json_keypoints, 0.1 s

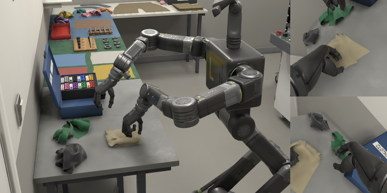R 587 -95 966, -1 5 -100, 98 20 0, 27, tips 15 26 125, 24 68 126, 6 68 126, -10 41 66, -21 39 59. L 469 28 877, -17 2 -98, -98 8 17, 27, tips 15 -26 125, 24 -67 125, 6 -67 125, -10 -40 66, -22 -39 60. Base. Camera 713 1536 1808, -17 -88 -44, -98 20 -1
{"right": {"points": [587.7, -101.1, 1086.2, 563.7, -99.9, 966.3, 609.5, -90.4, 966.4], "thumb": [15.0, 25.9, 124.6], "index": [24.0, 67.6, 125.6], "middle": [6.3, 67.7, 125.7], "ring": [-10.2, 40.7, 65.8], "little": [-21.5, 38.7, 59.3]}, "left": {"points": [490.0, 26.1, 995.0, 446.4, 30.2, 880.9, 492.1, 26.3, 872.8], "thumb": [15.4, -25.9, 124.5], "index": [23.5, -67.4, 125.2], "middle": [6.5, -67.3, 125.1], "ring": [-10.3, -40.4, 65.7], "little": [-21.7, -38.8, 59.8]}, "base": [0.0, 0.0, 0.000]}

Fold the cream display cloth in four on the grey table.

{"right": {"points": [587.9, -100.9, 1086.2, 563.8, -99.9, 966.3, 609.7, -90.3, 966.3], "thumb": [14.9, 26.0, 124.6], "index": [24.0, 67.7, 125.6], "middle": [6.4, 67.4, 125.2], "ring": [-10.3, 40.7, 66.0], "little": [-21.1, 38.7, 59.3]}, "left": {"points": [490.6, 36.9, 994.9, 447.2, 40.9, 880.8, 492.6, 37.1, 872.7], "thumb": [15.4, -26.0, 124.5], "index": [23.5, -67.5, 125.2], "middle": [6.4, -67.1, 125.2], "ring": [-10.4, -40.0, 65.0], "little": [-21.4, -38.8, 59.9]}, "base": [0.0, 0.1, 0.000]}
